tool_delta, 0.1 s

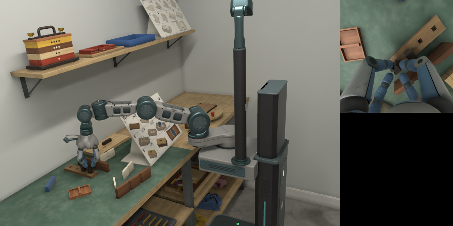R -473 742 1373, -10 99 -2, 50 7 87, 28, tips 0 -24 157, 23 0 157, 0 23 158, -24 0 158. Base. Camera 817, -3 35 94, 100 9 0

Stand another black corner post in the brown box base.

R499501511500501500490t500505500i495500500m500495500r505500500 B500500500
